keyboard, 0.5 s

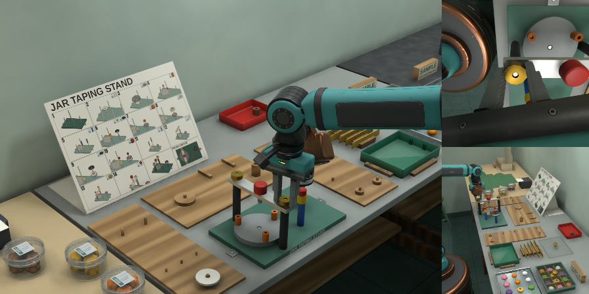R 144 861 1330, 0 100 1, -84 0 55, 29. Base. Camera 997, 0 48 88, 100 0 0

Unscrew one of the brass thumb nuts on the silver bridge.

> w1 q58 x29
